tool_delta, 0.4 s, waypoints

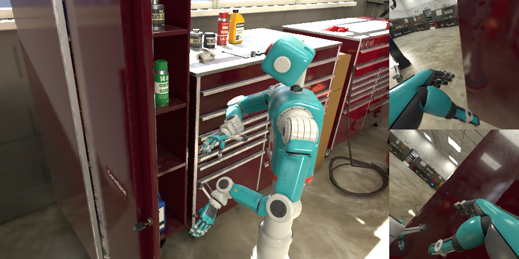R 78 541 869, -29 74 -61, -60 -63 -48, 63, tips 10 -7 81, 14 69 82, 2 70 83, -8 70 80, -19 68 68. L 15 730 743, -66 75 8, 12 0 99, 63, tips 10 8 81, 14 -69 82, 3 -70 83, -8 -70 80, -19 -69 68. Camera 1610, 1 46 89, 100 -3 0

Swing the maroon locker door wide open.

done
